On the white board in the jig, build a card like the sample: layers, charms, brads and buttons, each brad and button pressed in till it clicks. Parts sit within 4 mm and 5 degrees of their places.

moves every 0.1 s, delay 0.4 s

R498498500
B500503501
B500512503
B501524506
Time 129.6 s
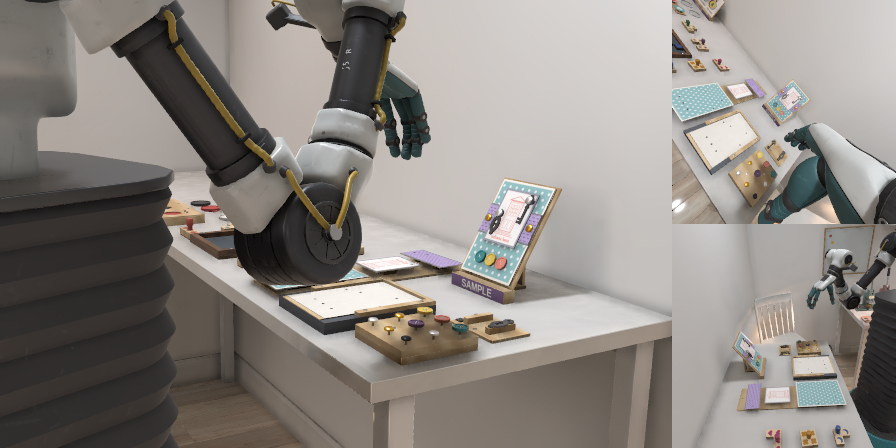C512 R519532502500600500563500577096t515488623i521606624m504606625r487607622l472604602e499544433

R495498504 B501536509
B501546511
B501553512
B501558514
B501561515
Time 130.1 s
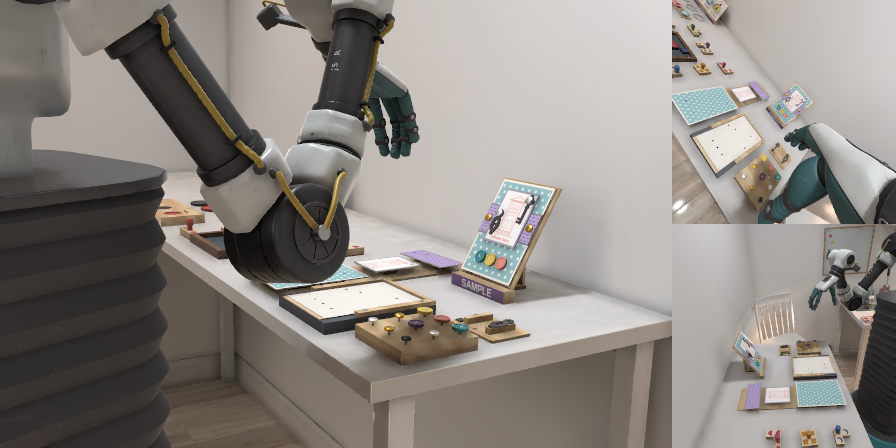C512 R512532509499600500562500578096t515488623i521606624m504606625r487607622l472604602e491545442

B501561515
B501559515
B501555514
B501547511
B500538509
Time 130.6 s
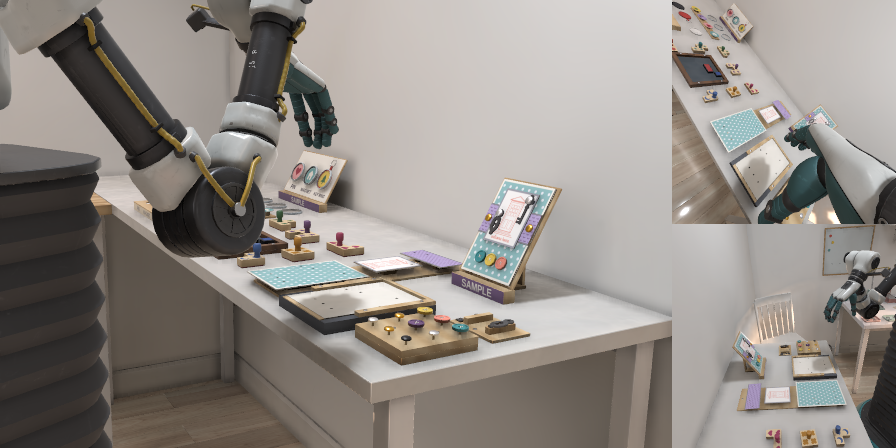C512 R483532535499600500558500582096t515488623i521606624m504606625r487607622l472604602e468544465

B500528507
B500515504
hold
hold
hold
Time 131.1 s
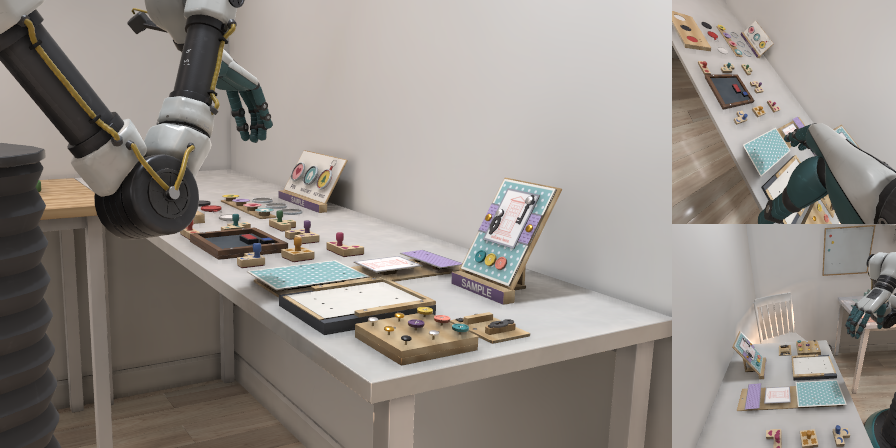C512 R460532553500600500555500584096t515488623i521606624m504606625r487607622l472604602e449544481

hold
hold
hold
hold
hold
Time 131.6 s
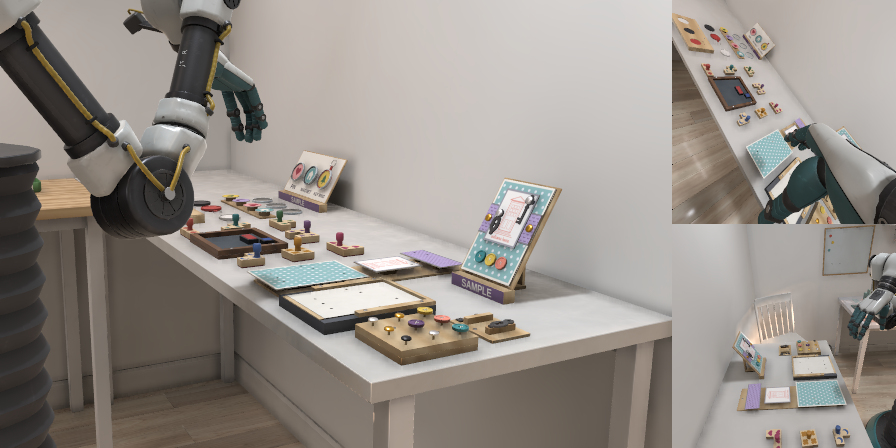C512 R460532553499600500554500584096t515488623i521606624m504606625r487607622l472604602e448544482

hold
hold
hold
Rt500498499i500503498m500501499
Rt500491496i500511495m500507497r500504498l500501499
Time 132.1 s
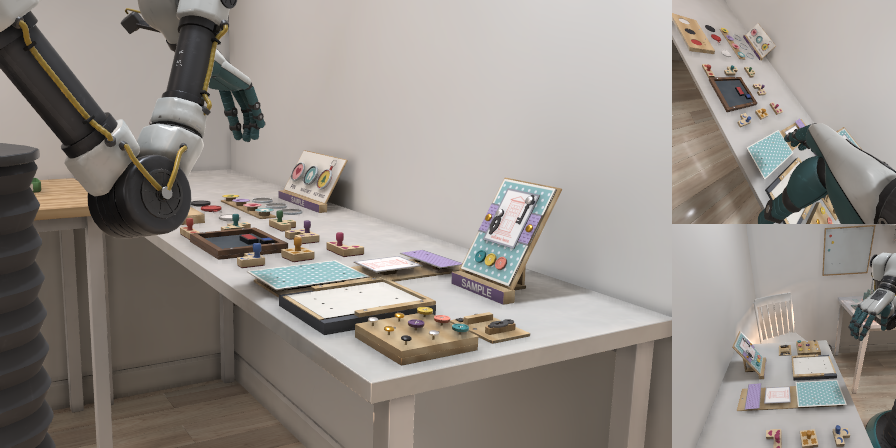C512 R459532553499600500554500584096t515488623i521606624m504606625r487607622l472604602e448544482

Rt499484491i500518489m500515491r500511494l499507495
Rt499480486i500522484m500520486r500517489l498514489
Rt498484487i500516487m500514489r500516488l498518485
Ri500508492m500510491
Ri500503497r500508493
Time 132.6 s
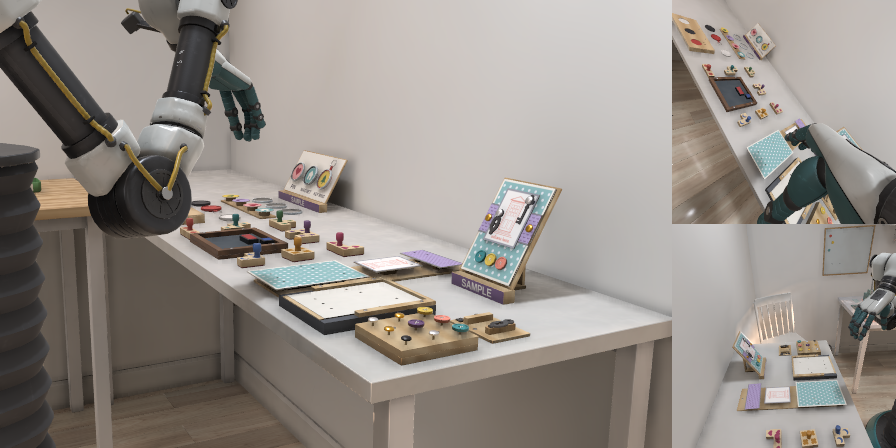C512 R459532553499600500554500584096t515479619i521614620m504613622r487611619l472604602e447544483

Rt502499499l499505494
hold
hold
R498499501
R497500502501499501500
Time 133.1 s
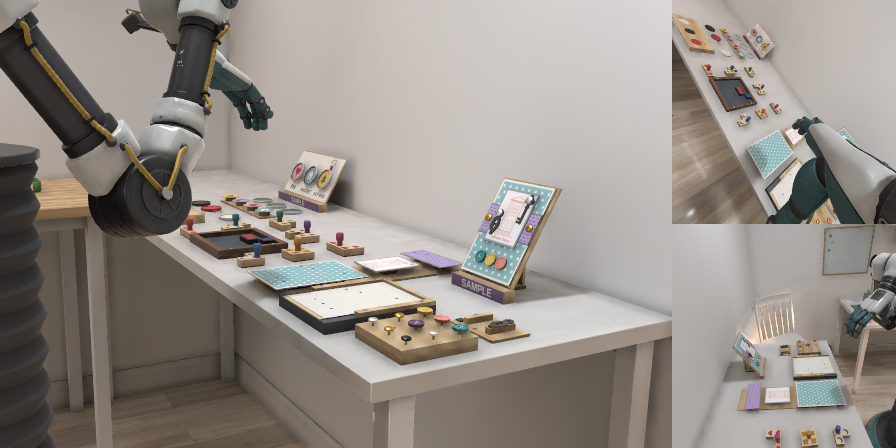C512 R459532553499600500554500584096t513464607i521630607m504630608r487630606l470622587e448544483

R496501503502499502500
R495501504502498503500
R493502505502498504500
R492503505503497505500
R491503506504497506500
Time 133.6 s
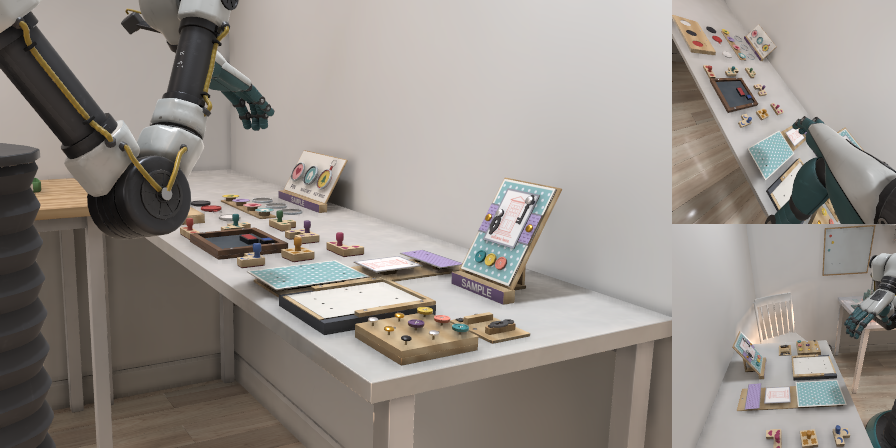C512 R459532554498600501554500584096t515464607i521630607m504630608r487630605l469625583e447544482

R490503507505497507500
R488503508505497508500
R487503508505497509500
R486503508506497511500
R485503508507498513500
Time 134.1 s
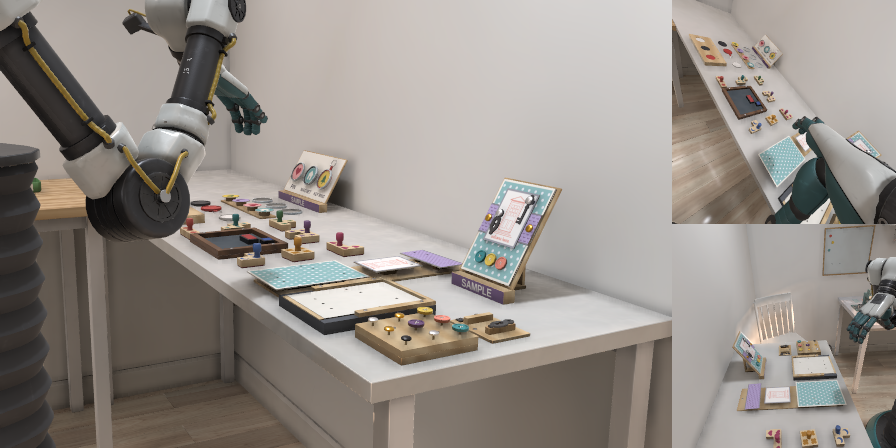C512 R455534557488599507549500587096t515464607i521630607m504630608r487630605l469625583e447545480

R484502508507498515500
R484500508508498516500
R484499508508499518500
R485497507508500520500
R486494506508501522500
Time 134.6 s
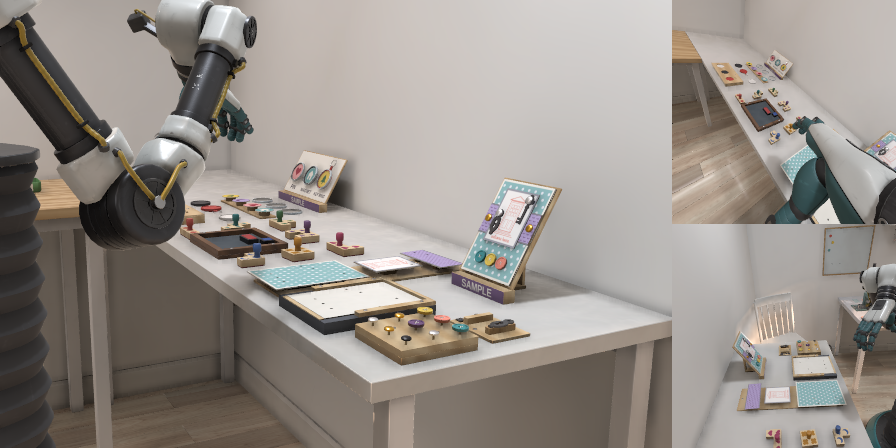C512 R447536562467593516545501589096t515464607i521630607m504630608r487630605l469625583e446547476

R488492506508502524500
R490490505508503526500
R494488504508504528500
R500486504508506530500
R506485503507508532500
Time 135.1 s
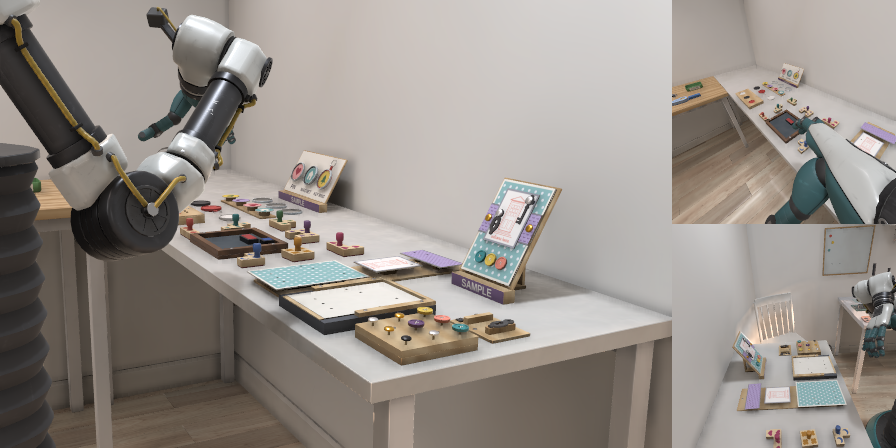C512 R439534565435571527544505590096t515464607i521630607m504630608r487630605l469625583e446548470

R512485502506509533500
R519485502506510535500
R527487501505512537500
R535488499505514539500
R541491496505514540500
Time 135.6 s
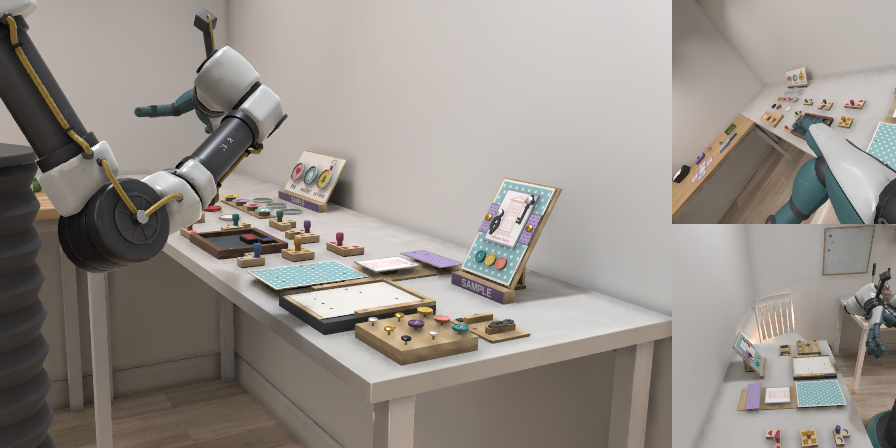C512 R440525568413524543547520586096t515464607i521630607m504630608r487630605l469625583e445550463

R545495493505515541500
R547498491506515542500
R546501488507515544500
R544504485508514545500
R540507483509513546500
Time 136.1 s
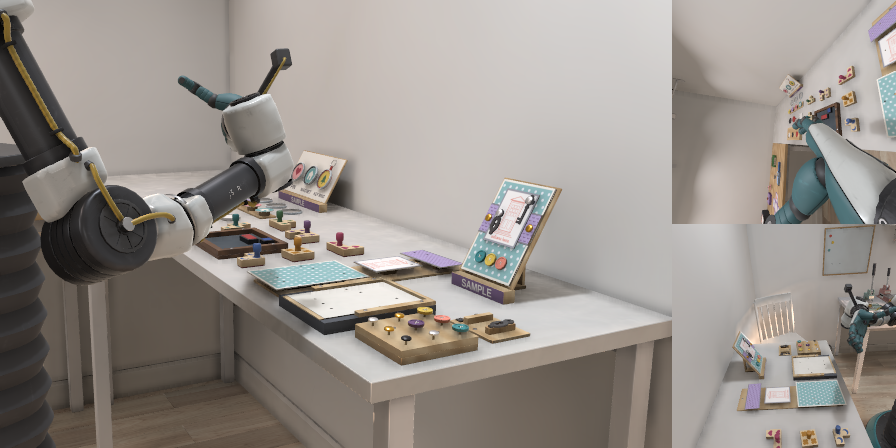C512 R460518568431462562543547577096t515464607i521630607m504630608r487630605l469625583e442551455

R535508481511511545500
R530508480514509546500
R525507479516508545500
R520505481517506543500
R518505483516504541500
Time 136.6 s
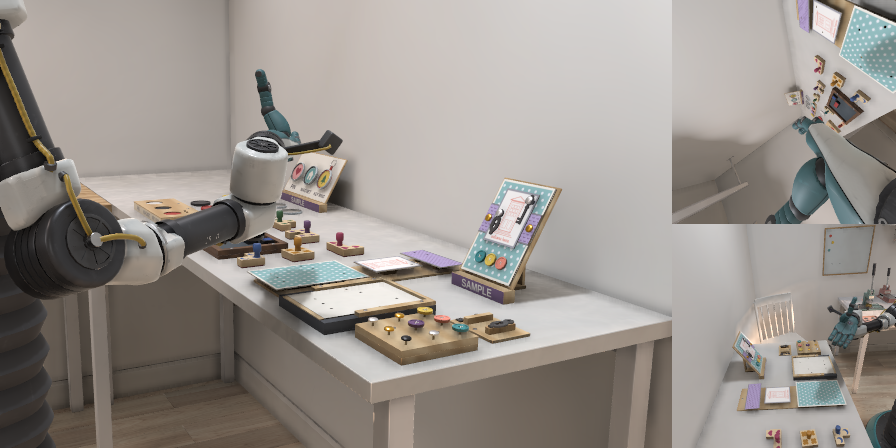C512 R486520560497423563515562577096t515464607i521630607m504630608r487630605l469625583e433554450

R517505486515502538500
R517506490514500536500
R516507495512498533500
R515508500509497530500
R513508504507495528500
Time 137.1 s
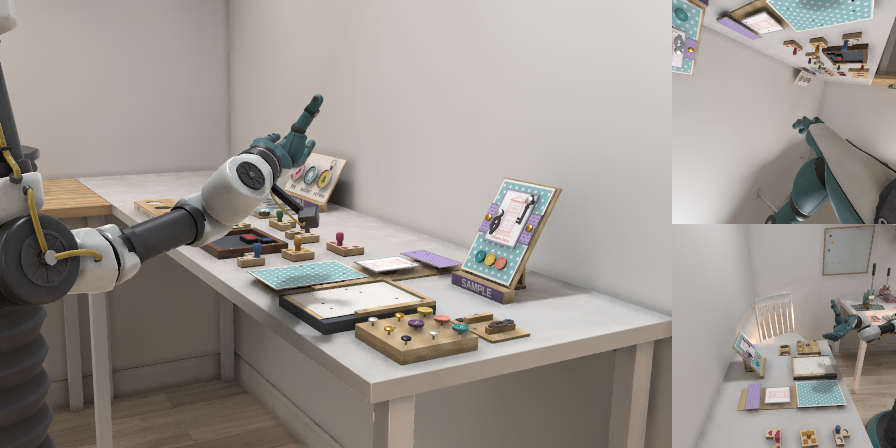C512 R501525549561433542481539590096t515464607i521630607m504630608r487630605l469625583e423556449

R510508508506493527500
R506508511504491526500
R502507513502490525500
R498507514501489525500
R493506515500488524500
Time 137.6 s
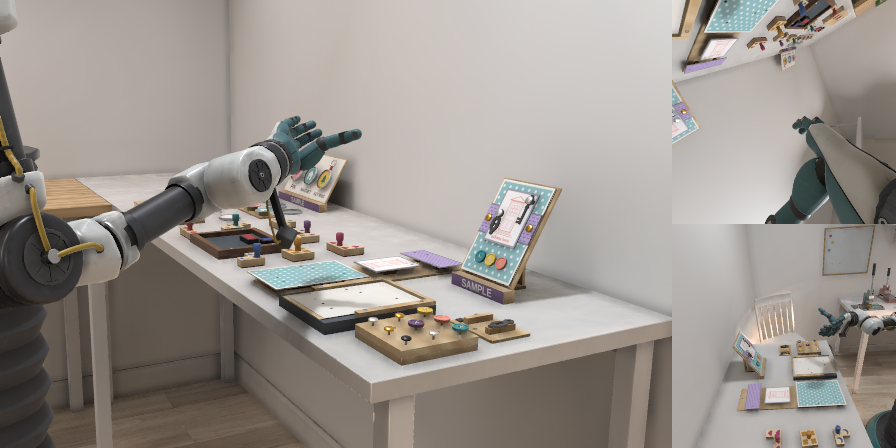C512 R510531549586469539461509592096t515464607i521630607m504630608r487630605l469625583e427555448

R488506516499486524500
R484507517497485524500
R480509518495485525500
R478511518493485526500
R479514517490487524500
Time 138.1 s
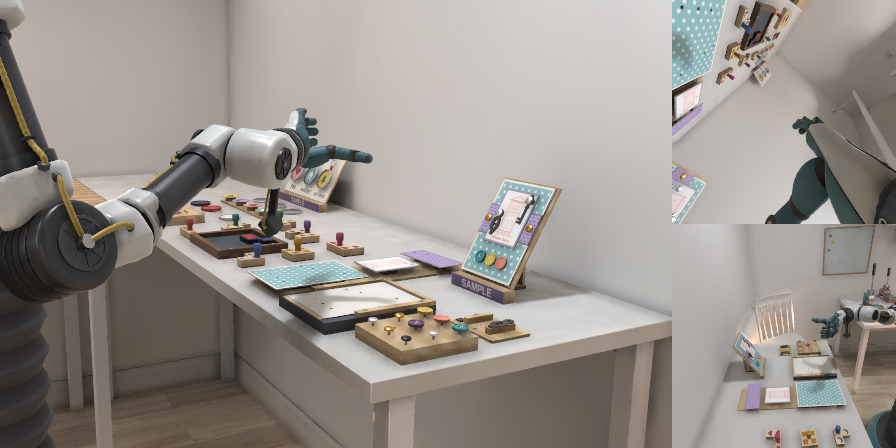C512 R508537557582507557444487582096t515464607i521630607m504630608r487630605l469625583e437552447

R483516514488490522500
R486518512487492520500
R489518510486495518500
R491518509485497517500
R492518508485499516500
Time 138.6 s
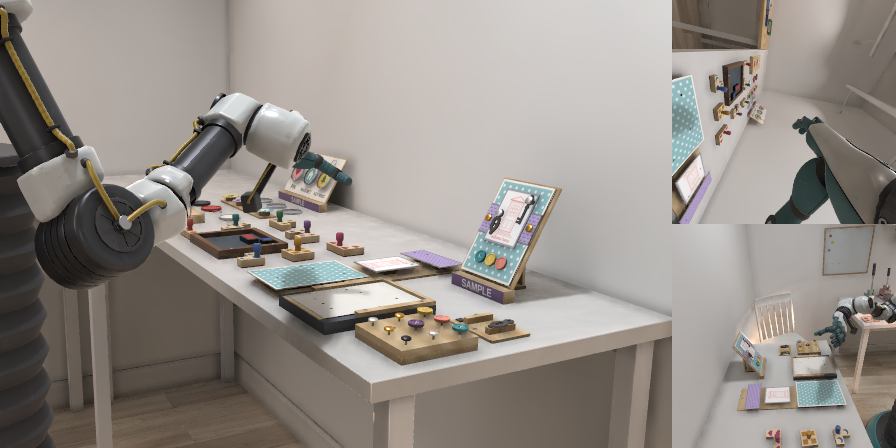C512 R497546566555547569436472571096t515464607i521630607m504630608r487630605l469625583e445549453

R493517507485500514500
R492515506485500513500
R491513505485500512500
R490511505485501512500
R489509504486502511500
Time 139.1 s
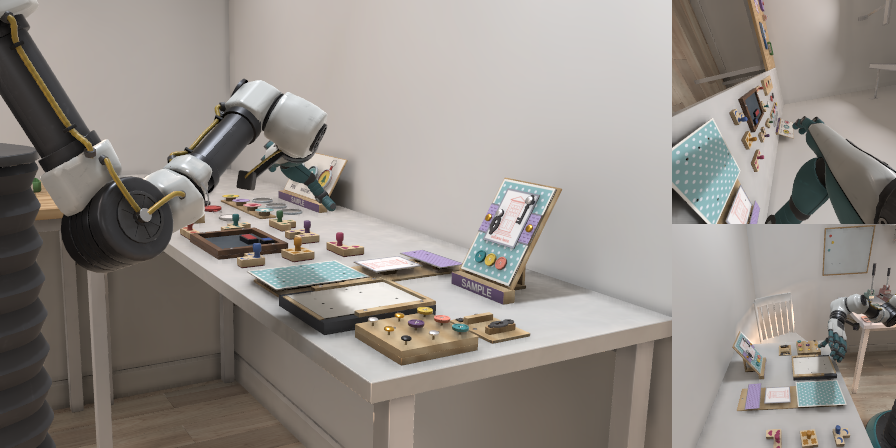C512 R492557569534577555440473576096t515464607i521630607m504630608r487630605l469625583e446549467

R489507503487501510500
R489506502488501509500
R489503502488501508500
R488502502489501507500
R489501501490501506500
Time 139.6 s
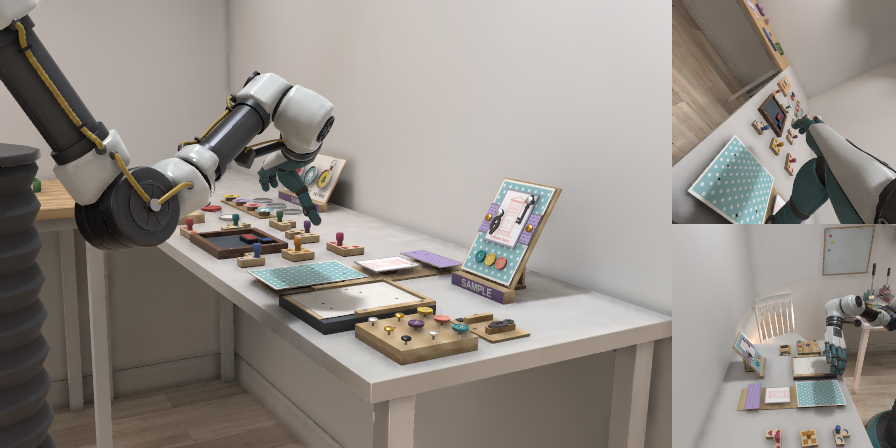C512 R487565571517593532446482582096t515464607i521630607m504630608r487630605l469625583e444547480

R490500501491501505500
R491499501492501504500
R491498501493500504500
R492498500494500504500
R494497500495500503500
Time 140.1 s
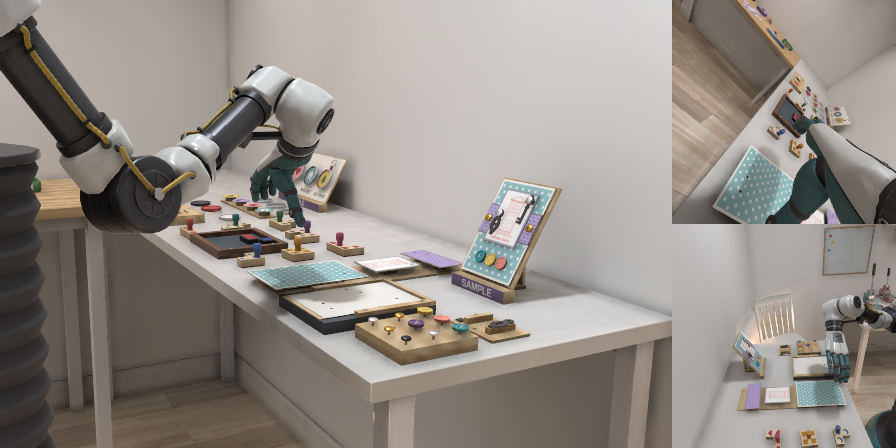C512 R481567571505599512450492586096t515464607i521630607m504630608r487630605l469625583e443544490

R495498499496500502500
hold
R498498500499500500500
hold
R498498500
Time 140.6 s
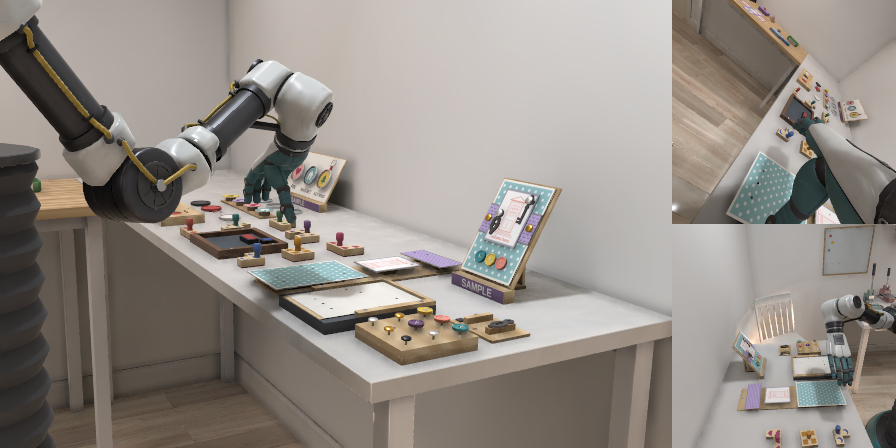C512 R478567571499600502450498587096t515464607i521630607m504630608r487630605l469625583e442542495

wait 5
R498497500
hold
R498497500
hold
hold
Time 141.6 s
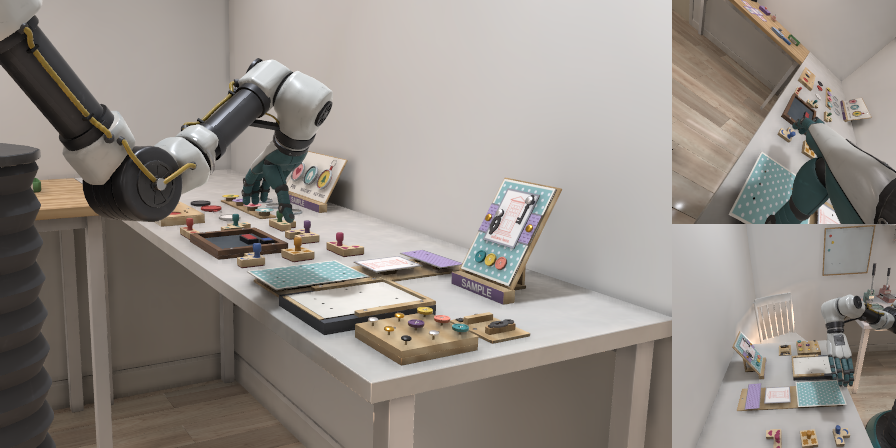C512 R478567571499600501450499587096t515464607i521630607m504630608r487630605l469625583e442542495

hold
R498502499e501504499
R498510499e501512499
R499519499e501520499
R499523500e501524500
R499521500e502524500
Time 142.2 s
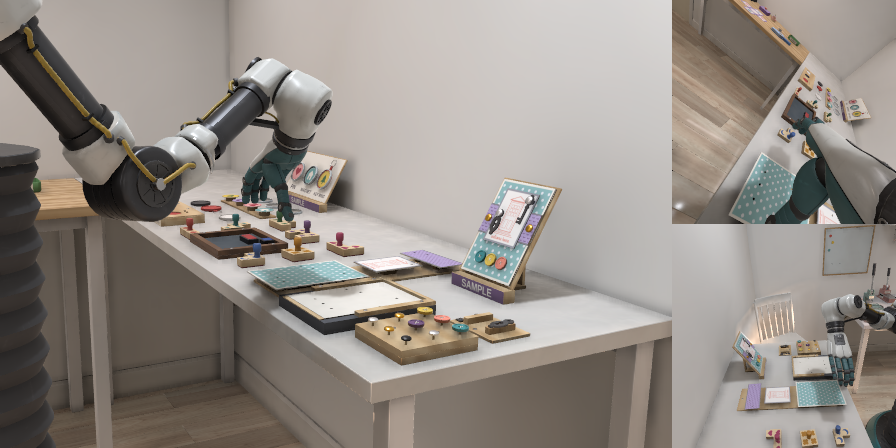C512 R477567571499600501450499587096t515464607i521630607m504630608r487630605l469625583e442542495

R499514500e502522501
R499505500e503514501
hold
hold
hold
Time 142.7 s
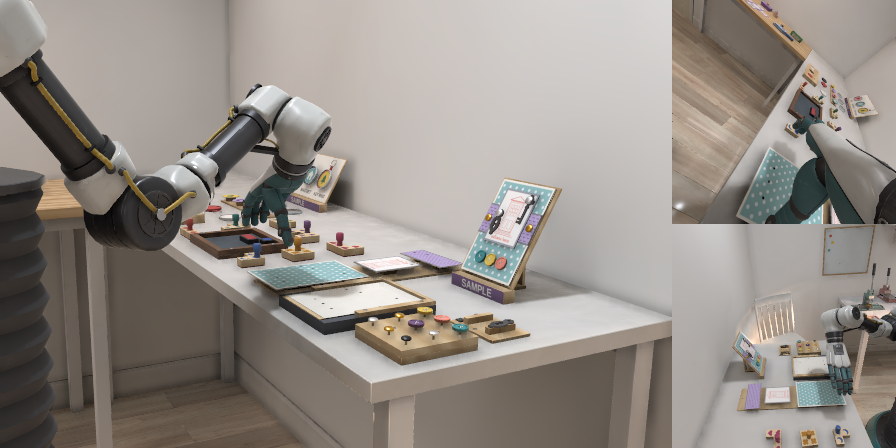C512 R477578570499600501450499587096t515464607i521630607m504630608r487630605l469625583e442554495

hold
hold
R499507499t500505505i500494505m500495505r500495504l502496505
R499513499
R499517499m500495504r500495504l501495505
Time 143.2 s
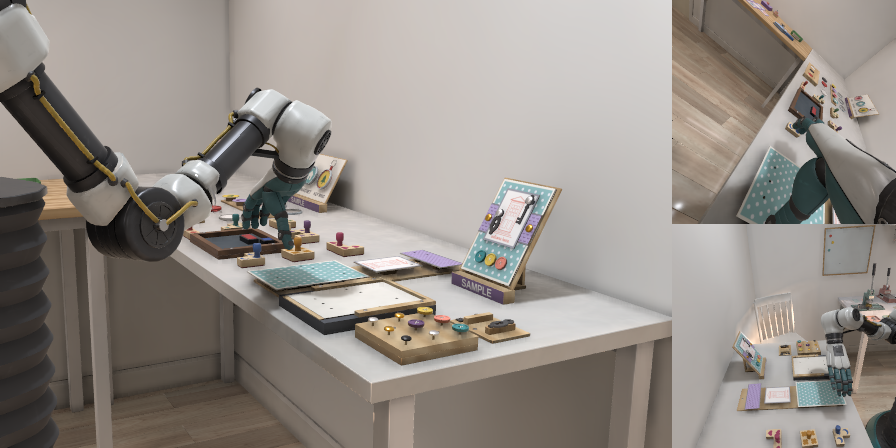C512 R477578570499600501450499587096t515464607i521630607m504630608r487630605l469625583e442555495

R499516500t500503502i500496503m500496503r500496504l501497504
R499513499t500503502
R499509499t500501501i500499500m501500500
R499505500t500508504i500495503m500497501
R499503500500501500500t499500500i500500501m500499501
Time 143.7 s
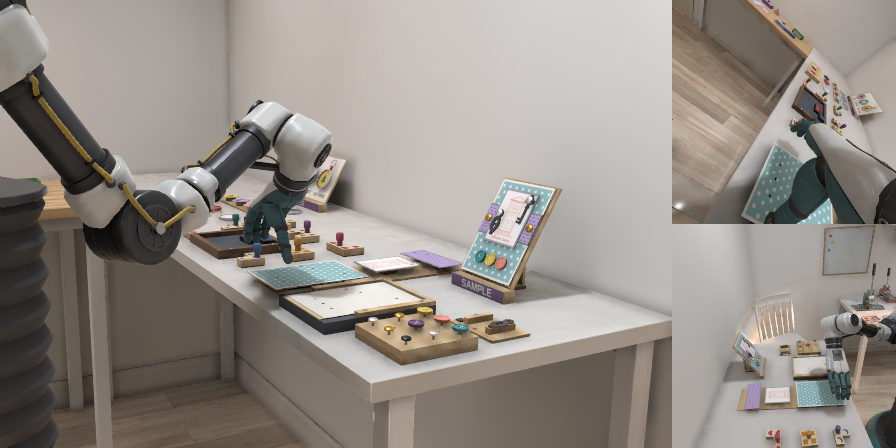C512 R477585570499600501450499587096t515469612i521623612m504624613r487625610l471620590e441556494

Rt500506503i500497501m500498501
Rt500516507i500492503m500495502
Rt500498499i500502499m500501500
hold
hold
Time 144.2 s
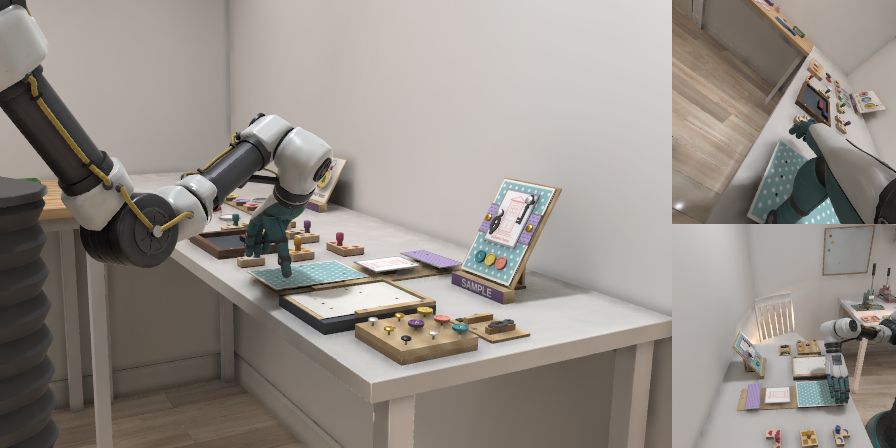C512 R478588570499600501451499587096t515474615i521620615m504622615r487623612l471619591e440556493

R499505500
R499512500
R499515500
R499513500500499499500
R499509500
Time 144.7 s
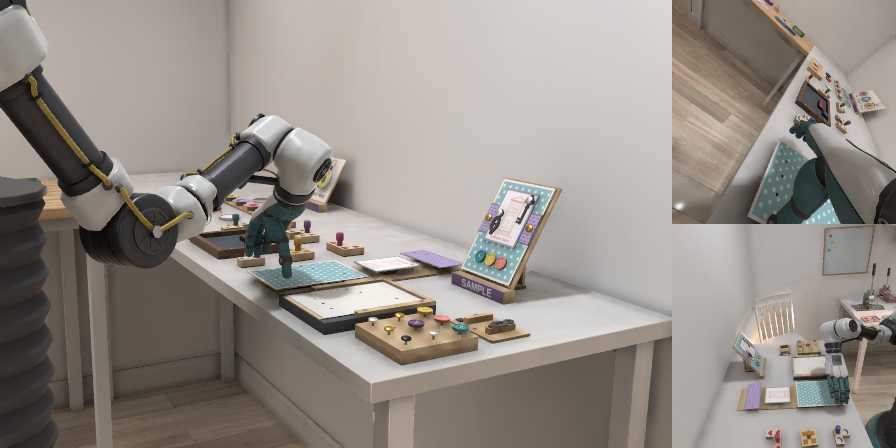C512 R478589570499600501451499587096t515472614i521622614m504623615r487623612l471619591e440557493

R498505500
hold
hold
hold
Rt500505503i500494504m500495504r500494504l501496503
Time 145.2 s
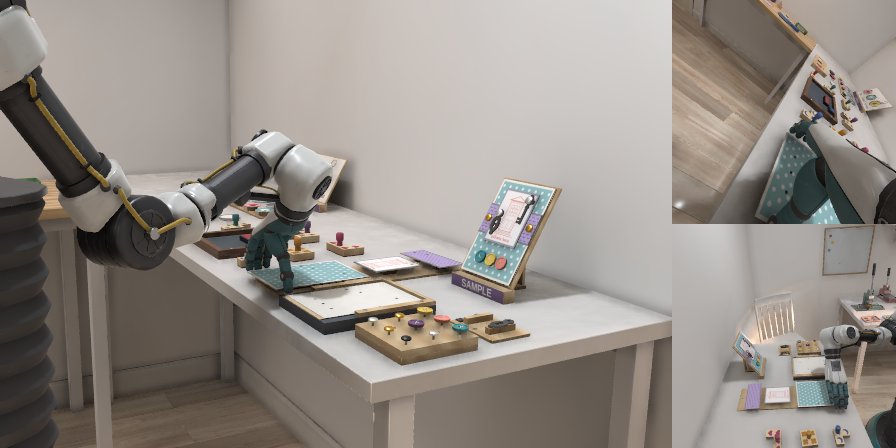C512 R478595570500600501450499587096t515472614i521622614m504623615r487623612l471619591e440557493

hold
Ri500494504m500494504r500494504l500497503
Rt500500501i500499501r500494504l500497503
Rt501501500i500497501m500499500l500495505
Rt501506503i500495502m500498500r500498501
Rt500511504i500494502m500498500r500498501
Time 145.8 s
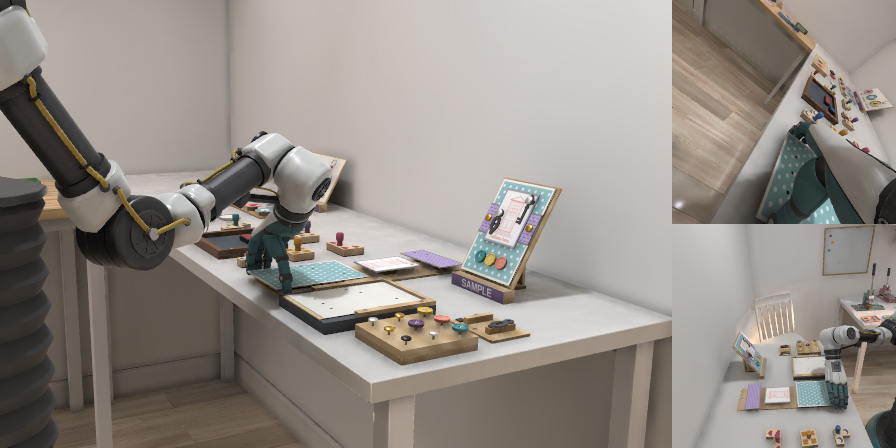C512 R478596570500600501450499587096t515475616i521618617m504618619r488617615l472615594e439557493

hold
R499495499t499512505i500492504m500496502l500497502
R500488499t499511504i500491504m500495502r500497501
R502482494
R506481486499500501500m500496501
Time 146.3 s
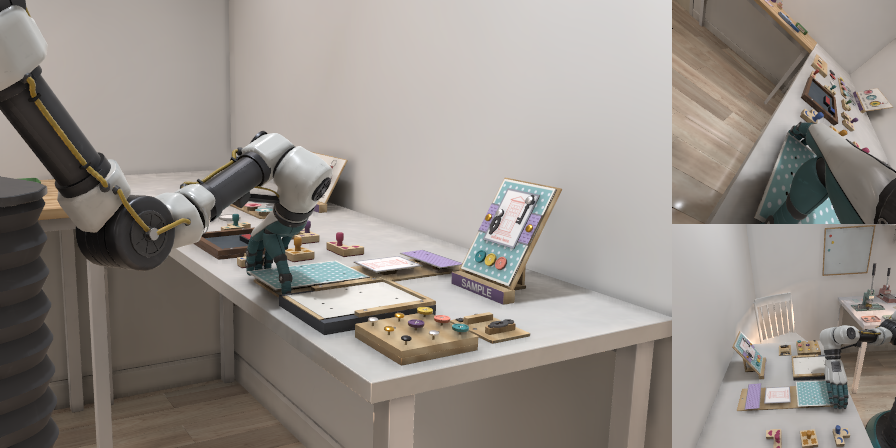C512 R478595570500600501450499587096t516478617i521616617m504616619r487616617l472610598e439557493

R512485475499500502500
R519490465499500502500
R522494459499500503500
R522495459499500503500
R520495461498500502500t498510503r501498501
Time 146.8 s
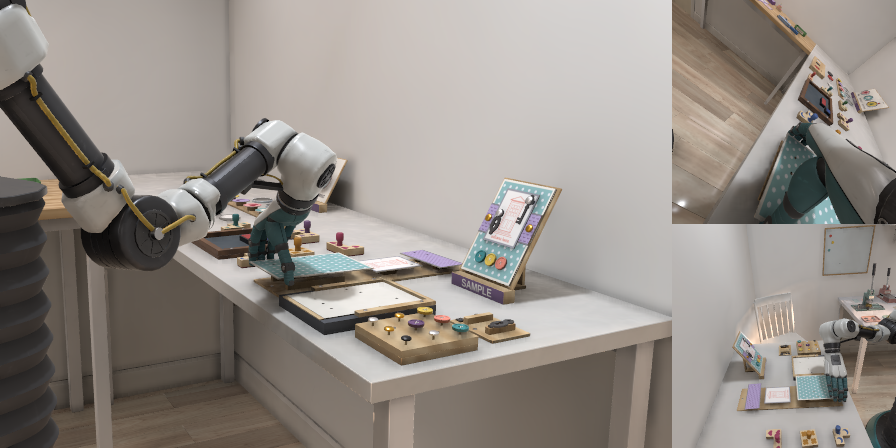C512 R481589565498600500450499587096t515478617i521616618m504615620r487615617l472607600e444557489

R518496465498500502500
R515496470499500502500
R513496474
R511497477499500501500
R509498481
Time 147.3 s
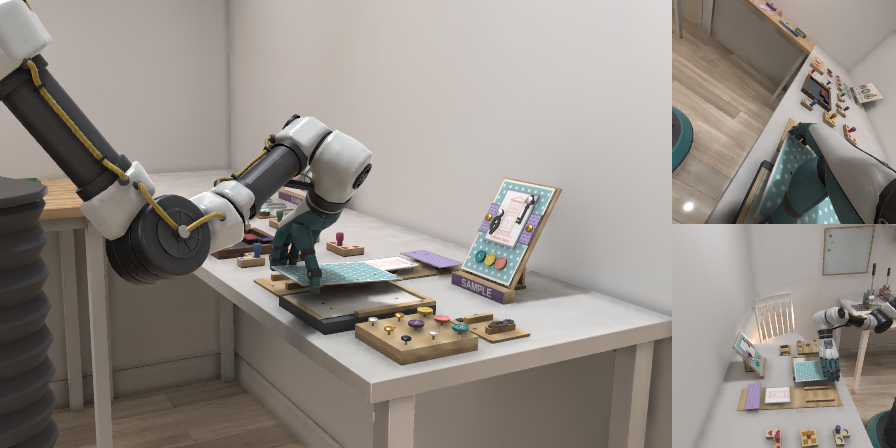C512 R492587544494600498450499587096t515478618i521616618m504615620r488616617l472607600e457554470

R506501487499500501500
R502505494
R500506498
R499504500
R499502500t497509503m500495502r500496501
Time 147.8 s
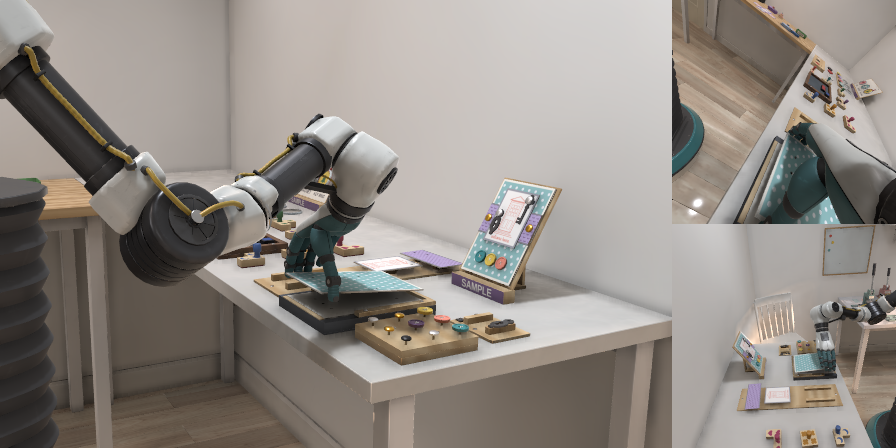C512 R498587534492600496450499587096t515478618i521616618m504615620r488616617l472607600e463550459

hold
hold
Rr500498501
hold
hold
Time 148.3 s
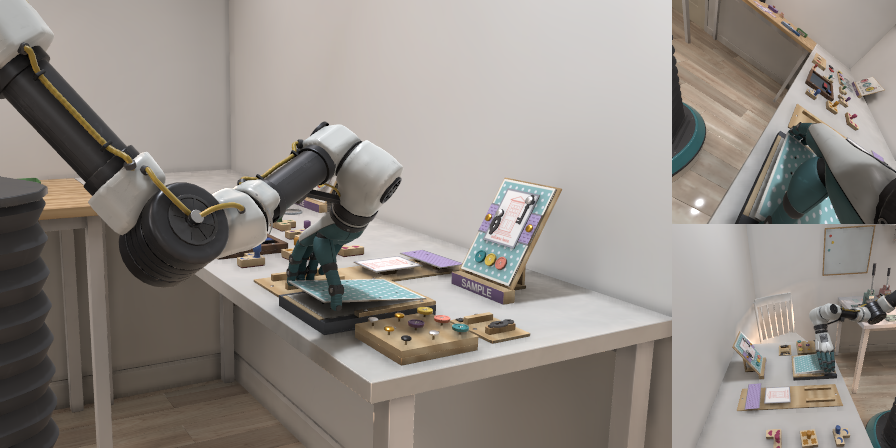C512 R499589533492600496450499587096t514478618i521616618m504615621r488615617l472607600e463551460

R498499500502500499500
R498500501502500497500
R498502500502500497500t500509503m500495501r500497501
R498504500502499498500
R499504500
R499502500
R499500500
hold
